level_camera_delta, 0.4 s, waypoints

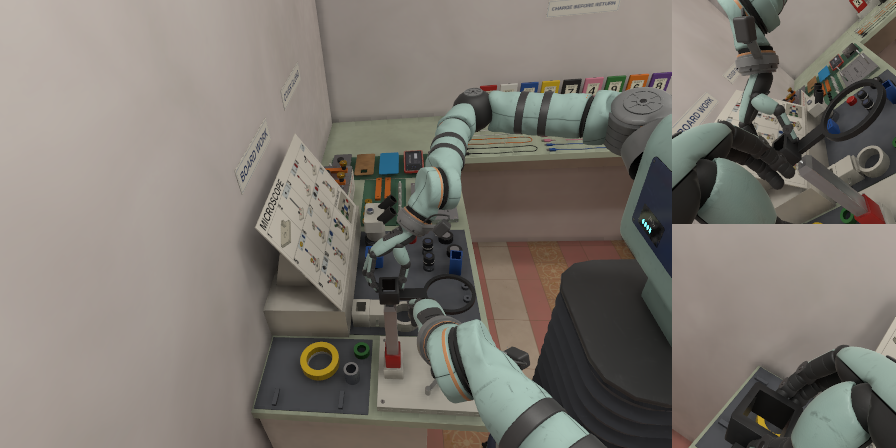R 28 589 548, -1 91 -41, -100 2 9, 30, tips 14 18 104, 18 60 105, 4 60 105. L 74 555 404, -6 96 27, 20 27 -94, 40, tips 13 -13 104, 17 -66 106, 4 -66 105. Base. Camera 1681, -8 62 78, 99 12 0

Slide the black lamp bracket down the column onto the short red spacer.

R501504500500498503485t507550467i498463481m500479491 L500500500500500500499t500500501i500500500m500500500 B500500500
